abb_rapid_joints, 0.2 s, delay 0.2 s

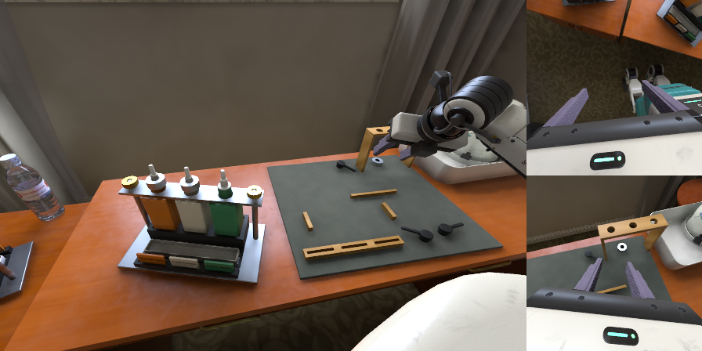R joints 137 116 -114 124 -127 86 51, 377 -608 119, 52 -42 -74, -70 -70 -10, 56. L joints 6 138 33 99 -32 109 -147, 280 301 367, 0 0 -100, 0 -100 0, 128. Torso joints 209. Base. Head -34 37. Camera 142 -48 431, 66 -44 -61, -56 -83 0
T_ROB_R: MoveAbsJ [136.9,116.3,-114.2,123.6,-126.6,86.3,51.1], vmax, fine, tool0;
T_ROB_R: g_MoveTo 56.3;
T_ROB_L: MoveAbsJ [6.3,137.6,33.0,99.4,-32.0,109.2,-147.3], vmax, fine, tool0;
T_ROB_L: g_MoveTo 128.0;
Set_torso [208.6];
Set_base [0.0,0.0,0.0];
Set_head [-34.0,37.4];

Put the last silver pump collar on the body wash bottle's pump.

T_ROB_R: MoveAbsJ [134.8,117.2,-124.5,112.0,-135.8,65.7,42.1], vmax, fine, tool0;
T_ROB_L: MoveAbsJ [6.4,137.6,33.1,99.4,-32.0,109.3,-147.3], vmax, fine, tool0;
Set_head [-33.9,37.3];
